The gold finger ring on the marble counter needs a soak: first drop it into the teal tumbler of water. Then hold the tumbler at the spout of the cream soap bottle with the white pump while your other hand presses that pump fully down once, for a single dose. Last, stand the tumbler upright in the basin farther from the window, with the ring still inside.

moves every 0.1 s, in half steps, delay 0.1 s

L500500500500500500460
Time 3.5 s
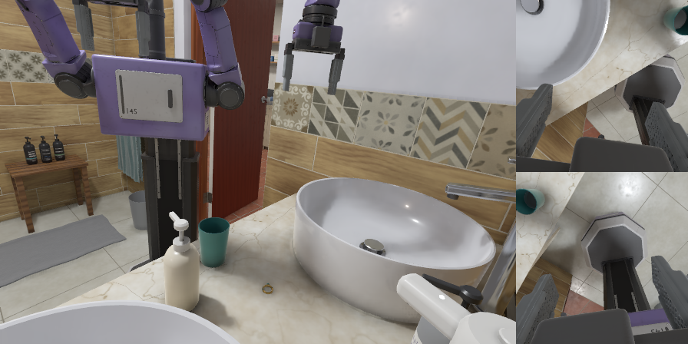C520 R432496392500600500400500493094e360455434 L531508406500600500400500493094e464449456

L496516491500500500460
L490540475500498500475
L484572458500496500500
L478596443500494500500
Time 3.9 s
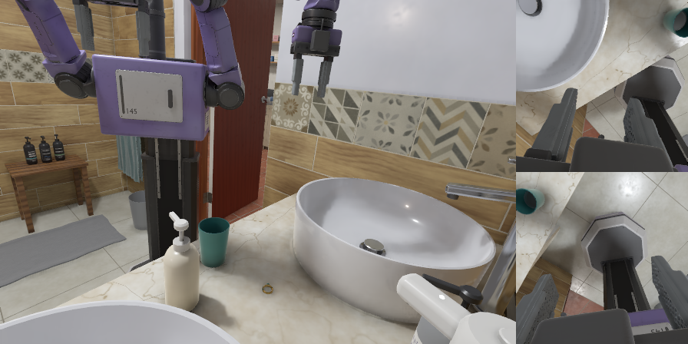C520 R432496392500600500400500493094e360455434 L530511404500600500400500493048e464450455

L472612434500494500500
L467620430500494500500e512522453
L466622432500494500500e522518458
L464624433500492500500e530520458
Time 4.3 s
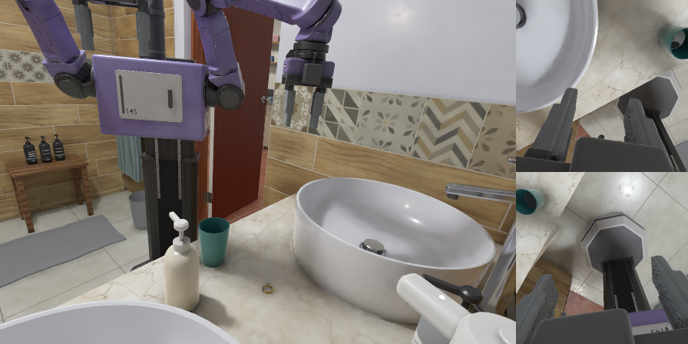C520 R432496392500600500400500493094e360455434 L526528394500600500401500490048e464453448

L466622432500492500500e535524455
L464622430497492499500
L468622428497492499500
L470624428497492499500
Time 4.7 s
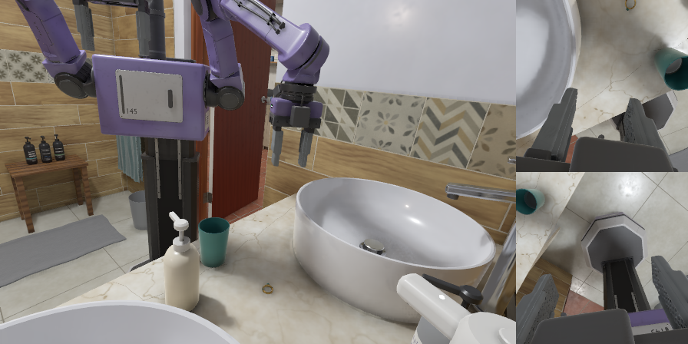C520 R432496392500600500400500493094e360455434 L521547383500600501401500486048e469457441

L475624428498492501500
L479626427500492500500
L482626427500492500500
L486628430499492498500e518594430
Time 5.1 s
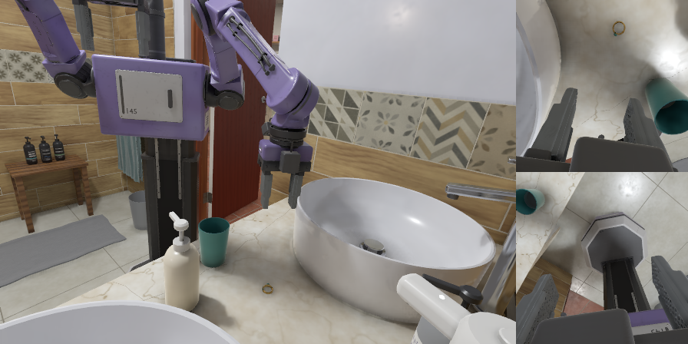C520 R432496392500600500400500493094e360455434 L517566372500600501402500481048e473467430

L489624435497492499500e518596437
L493620444e518596444
L497606456
L499592470498496501500
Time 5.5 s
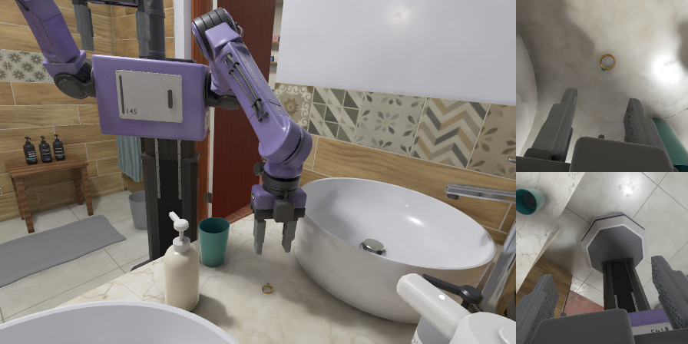C520 R432496392500600500400500493094e360456434 L516585362500600501403500478048e476481420

L500564483
L500538493
hold
L499504498499500498500
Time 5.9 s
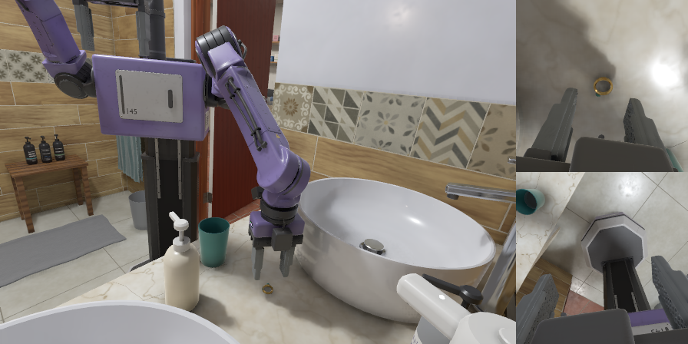C520 R432496392500600500400500493094e360456434 L516595359499600500403500476048e479490415

hold
hold
L500502500
L500514500
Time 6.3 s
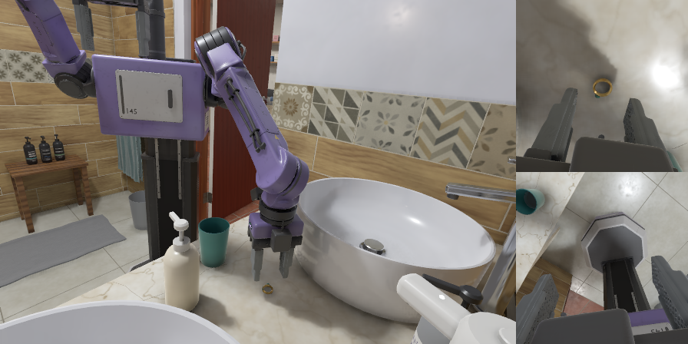C520 R432496392500600500400500494094e360456434 L516596359500600500403500476048e478491415

L500530500
L499542498
L499548498
L499544498
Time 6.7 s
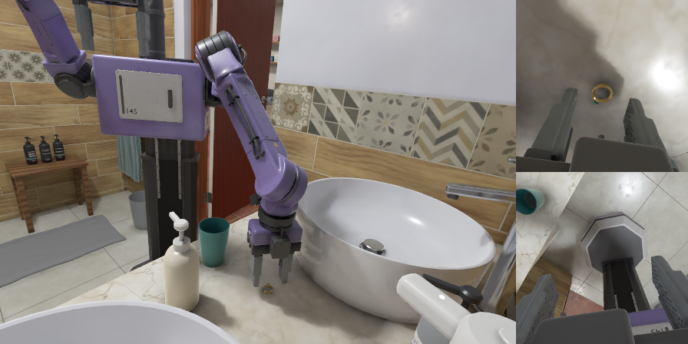C520 R432496392500600500400500493094e360456434 L516600359500600500403500476048e479493414

L500536500
hold
hold
L500502500
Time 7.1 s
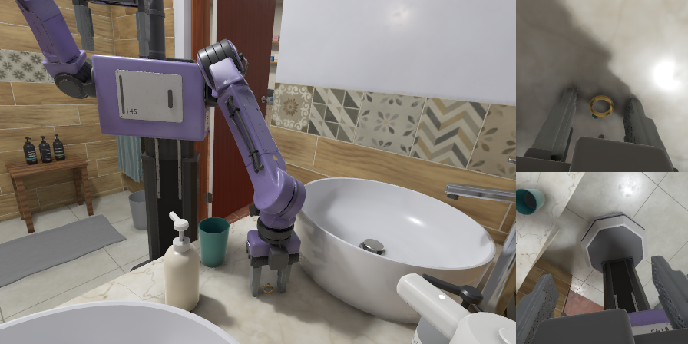C520 R432496392500600500400500493094e360456434 L516605359500600500403500476048e480497413

L500502500
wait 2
L500502500500500500460
L500502500500500500460
L500502500500500500460
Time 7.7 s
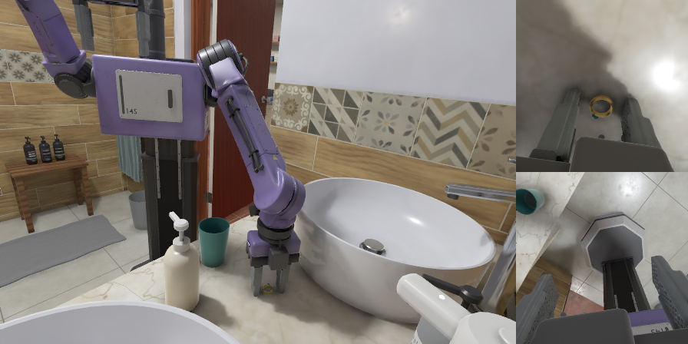C520 R432496392500600500400500493094e360456434 L516605359500600500403500476028e480497413

L500502500500500500490
L495490503497500499490
L487468506493498497490
L475446510481496494500e455432523
L464430515472492490500e438410537
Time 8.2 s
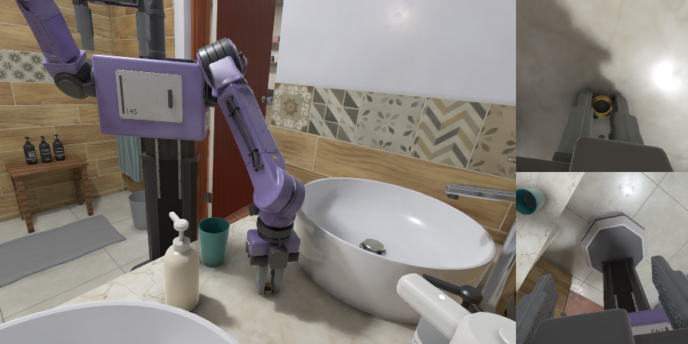C520 R432496392500600500400500494094e360456434 L515604359500600499403500476021e479496414

L457428519464490486500e438400547
L456432520460490484500e453398556
L459436518457490483500e474402561
L460440515457490483500e492408563
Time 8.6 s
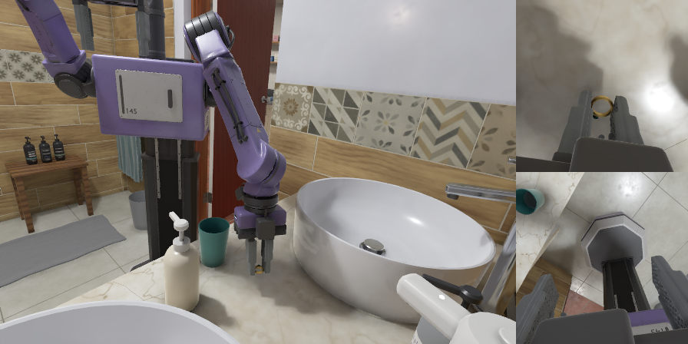C520 R431496392500600500400500494094e360455434 L509594361507598482404502471021e471481420

L461440514454490483500e516414562
L463440513456488482500e548420559
L462440516456488482500e578428558
L464440518457488483500e589442553
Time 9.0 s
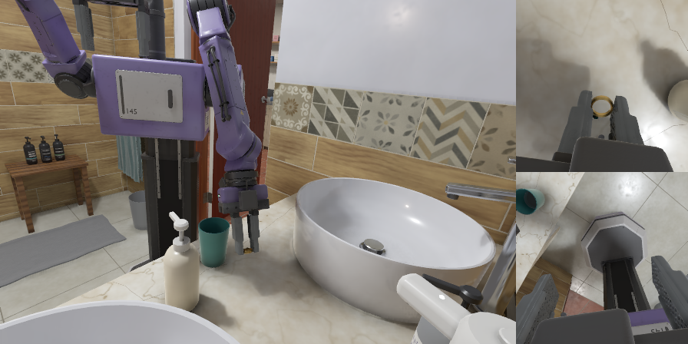C520 R432496392500600500400500493094e360456434 L503584363517590460406503466021e471467429

L460442520457490483500e574458544
L456446525454490483500e549474532
L452456533454490483500e517488515
L447468543453490484500
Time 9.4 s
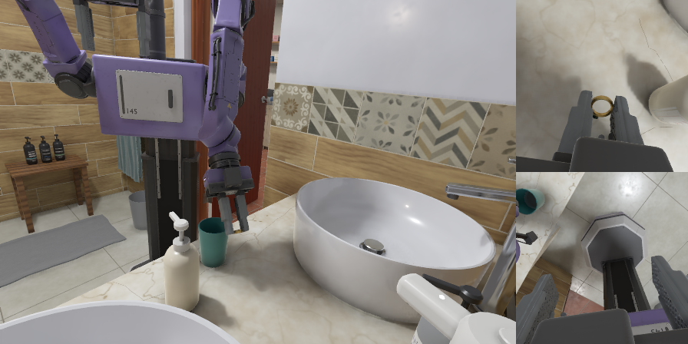C520 R432496392500600500400500493094e360456434 L497576366529577442409504459021e483459437

L447484550454490485500
L451500555458490485500
L457516551468492488500
L466530542
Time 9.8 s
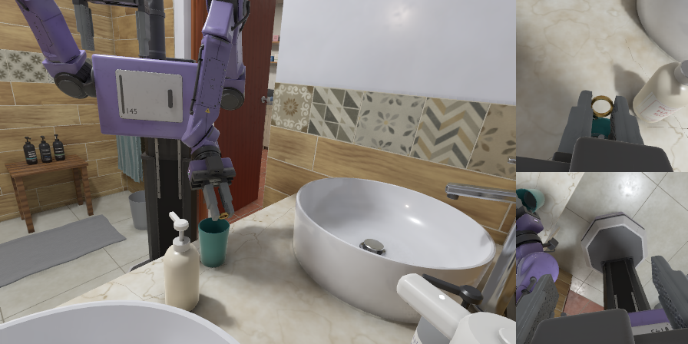C520 R432496392500600500400500494094e360455434 L489572373538558428411501454021e478460436

L476532529
hold
L496512508498500501500
L499504503
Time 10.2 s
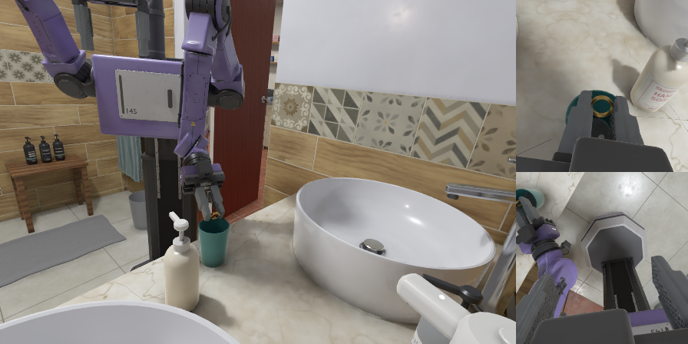C520 R432496392500600500400500493094e360455434 L484576379542550424412500452021e469466431

hold
hold
hold
L500500500500500500540
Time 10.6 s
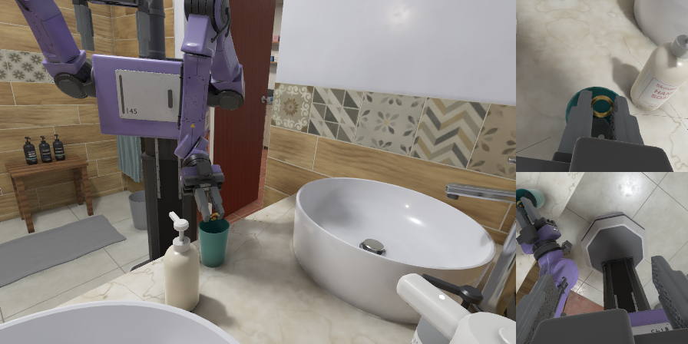C520 R432496392500600500400500493094e360455434 L484577379541550424412500452021e469466431

L500500500500500500540
L500500500500500500540
L500500500500500500533
hold
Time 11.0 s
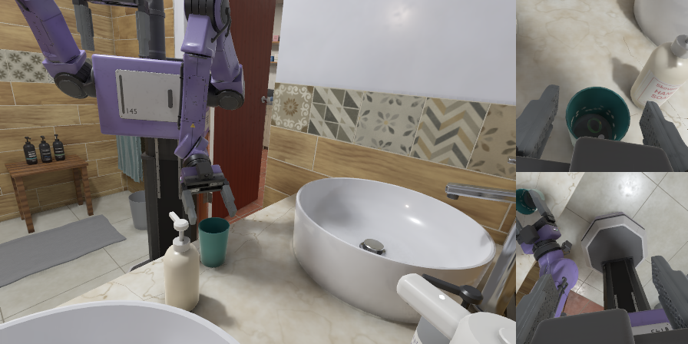C520 R432496392500600500400500493094e360455434 L484577379541550424412500452094e469466431

hold
L502510496
L507528488
L508548483e500546461
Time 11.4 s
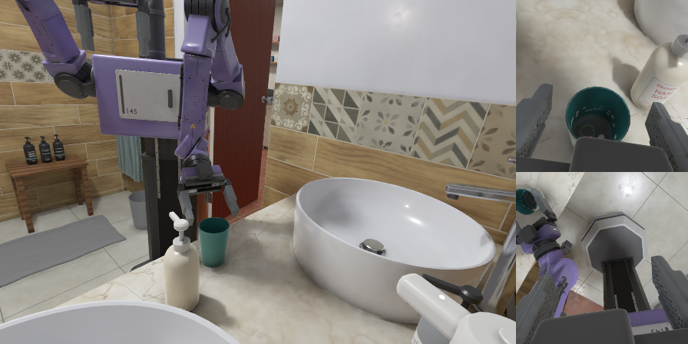C520 R432496392500600500400500493094e360455434 L484577379541550424412500452094e469466431

L508562483e512562451
L507566488e518564452
L504562495e511560459
L502546499e503546472
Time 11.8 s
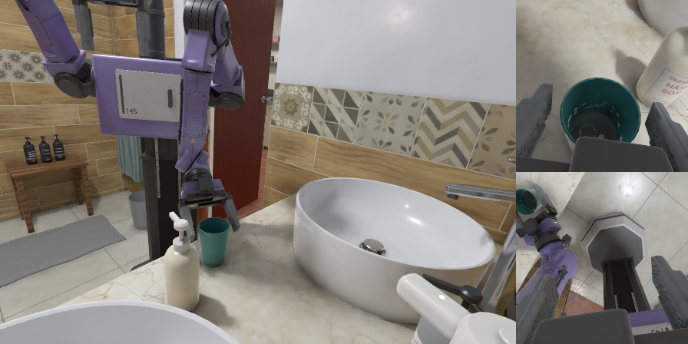C520 R432496392500600500400500493094e360455434 L485586376541550424412500452094e470474424

hold
hold
hold
L500502500
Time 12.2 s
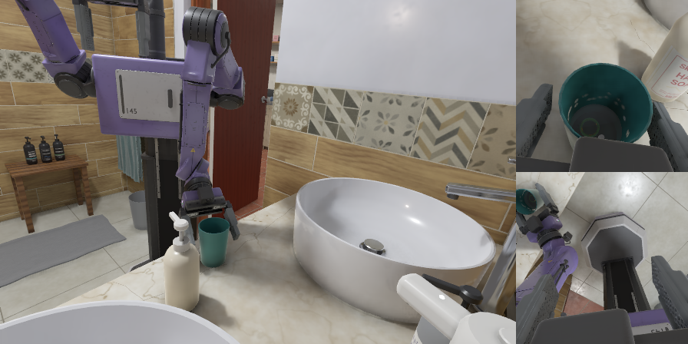C520 R432496392500600500400500493094e360455434 L485591376541550424412500452094e470480421

hold
hold
R498500501500500500460 L500500500500500500473
R498500501500500500460
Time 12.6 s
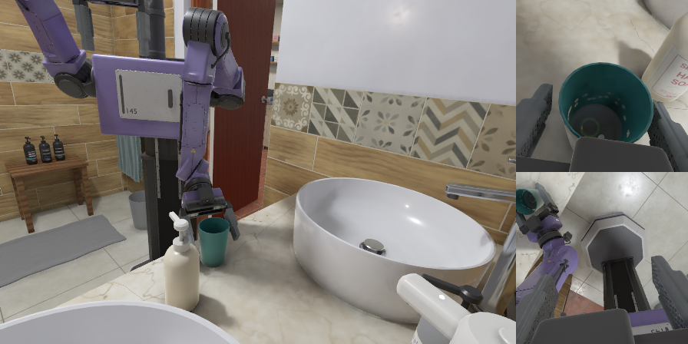C520 R432496392500600500400500493094e360455434 L486591376541550424412500452094e470480421

R500500500500500500460
R500498500500500500460
R500498500500500500460
R500500500500500500481
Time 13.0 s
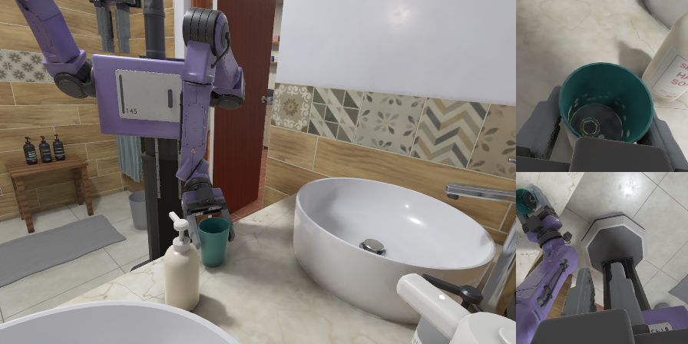C520 R432496392500600500400500493008e360455434 L486591376541550424412500452070e470480421

hold
hold
R509510492499502498500 L493492497
R524526474497504492500 L483480492
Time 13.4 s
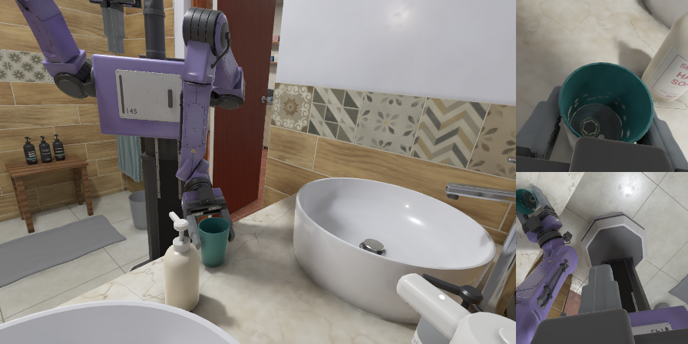C520 R432496392500600500400500493000e360455434 L486591376541550424412500452070e470480421

R542550455495506486500 L463468481504500502500
R557572437494510480500 L443466466508500504500
R567588428490512475500 L426466456510500508500
R571596423488514472500 L417466453511500509500
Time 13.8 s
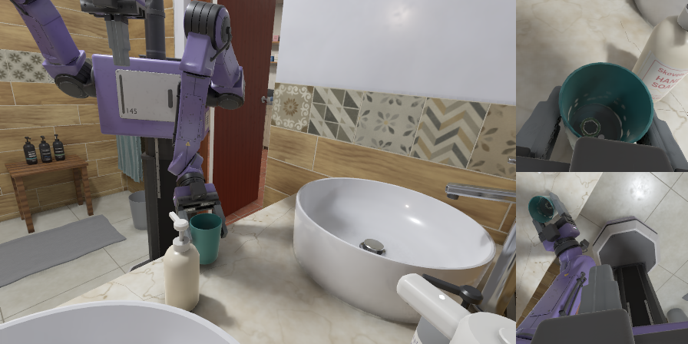C520 R438504385507600498400507497000e362459430 L480587373541552425412500452070e470476423

R574600421489514469500 L416464455512502511500
R574600421487516467500 L417466460511502509500
R576598419486516466500 L432472464510502508500
R577596418486516466500e518564456 L454480464
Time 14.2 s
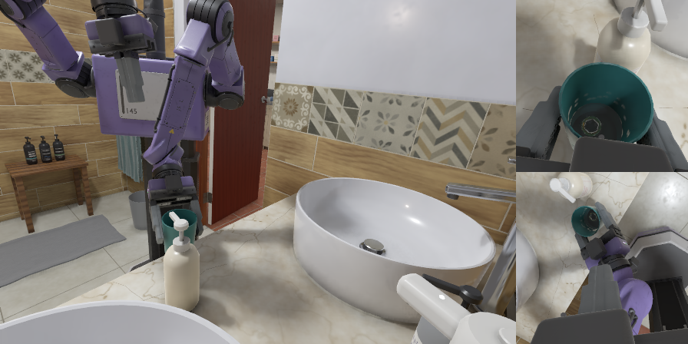C520 R449519373521597491403522504000e364468421 L467582366538559429412498452070e472472425

R576594417486516466500 L477488470
R578592416487516467500
R577590414489514469500 L498496489501500502500
R577588414489514473500
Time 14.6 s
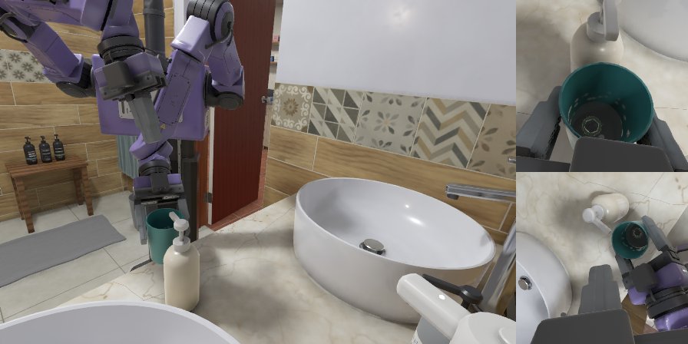C520 R461534361537591483408539510000e368478414 L463580362537561430412498452070e472472426

R570586421491510480500
R561584430 L500500500
R546578447496504493500
R531568464
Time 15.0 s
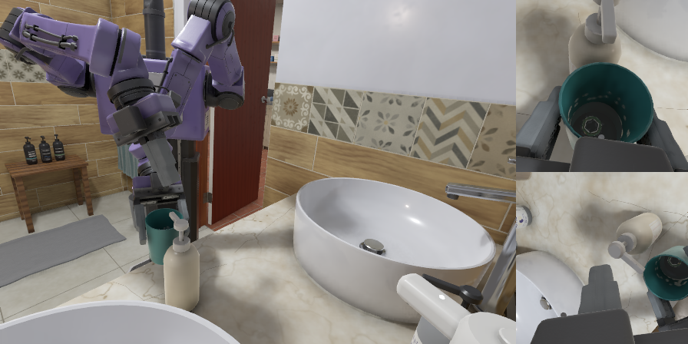C520 R472547349545587478413548513000e377492410 L463580361536562430412498452070e472472426

R518552480
hold
R502514496499500498500
hold
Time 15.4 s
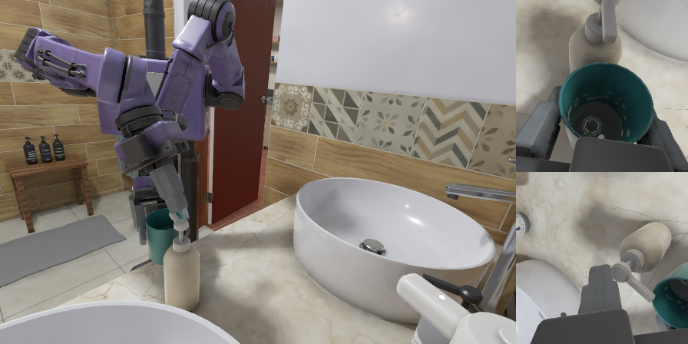C520 R475555345545586477414549513000e384500410 L463580361536562430412498452070e472472426

hold
hold
R501506502 L505500494
R501514502 L511500488
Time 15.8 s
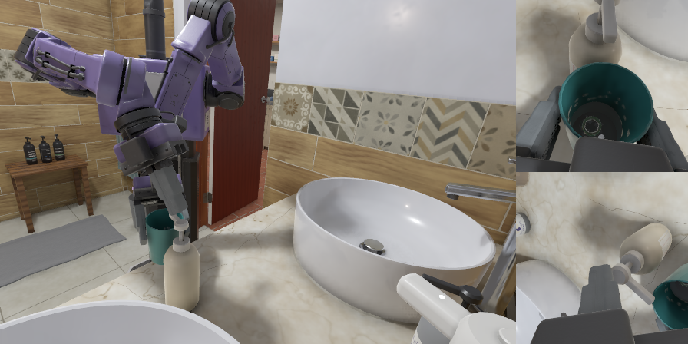C520 R475555345546586477414549513000e384501410 L463580361536561430412498452070e472472426

R501522502 L515498483
R500526500 L513498484
R500528500
R500530500 L504500495
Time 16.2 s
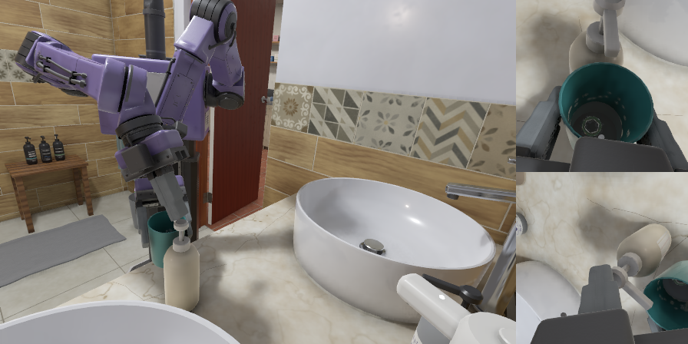C520 R475558345546586477414549513000e384502410 L465580359536561430412498452070e473472425

R498532501
R500534500
R500540500
R502542499 L501502497
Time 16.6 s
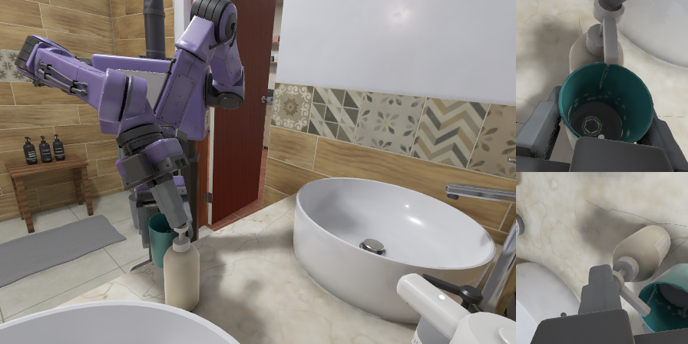C520 R475562345546585476414550513000e384504409 L465580359536561430412498452070e474472425

R500542500 L501502494
R502542499
hold
L501504494
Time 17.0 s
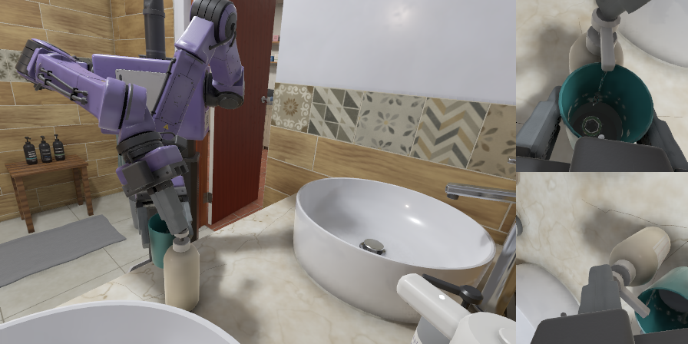C520 R475564345547585476415551513000e384506409 L465580359536561430412498452070e474473425

hold
L503504493
hold
hold
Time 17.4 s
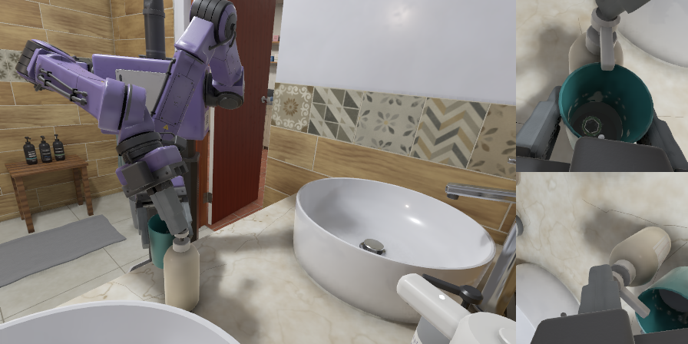C520 R475564345547585476415551513000e384506409 L465580358536561430412498452070e474473425

hold
hold
L502504492
L503506491
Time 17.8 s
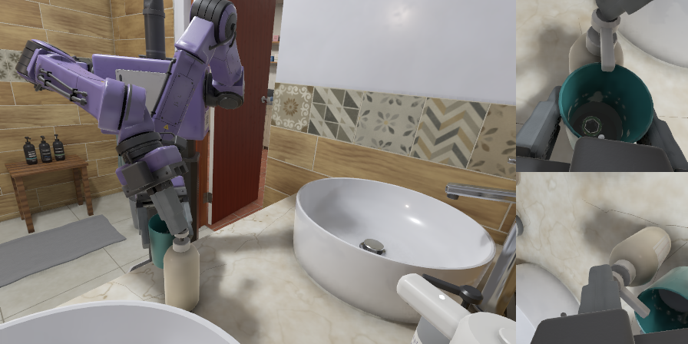C520 R475564345547585476415551513000e384506409 L465580358536561430412498452070e474473425

hold
hold
hold
hold
